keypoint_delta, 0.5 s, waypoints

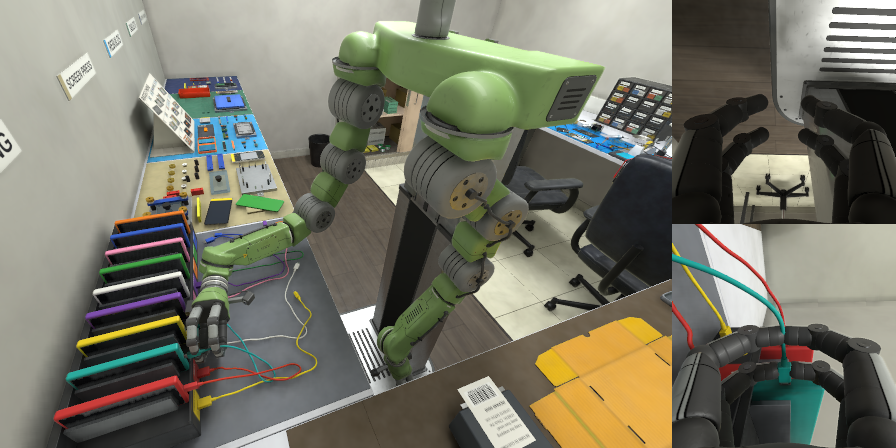R -226 568 288, 20 0 -98, 0 -100 0, 0, tips 19 -5 129, 18 5 129, -18 11 130, -18 -11 130. L 259 1033 473, 25 96 9, -35 0 94, 30, tips 18 23 147, 18 -23 147, -18 -23 147, -18 23 147. Base. Camera 1495, 3 63 78, 100 -4 0

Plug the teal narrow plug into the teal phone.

R488499496502501501502501501t499515489i500476481m500474480r500527480 L500500499499500505502500496t500500499i500500500m500500500r500500501 B500500500
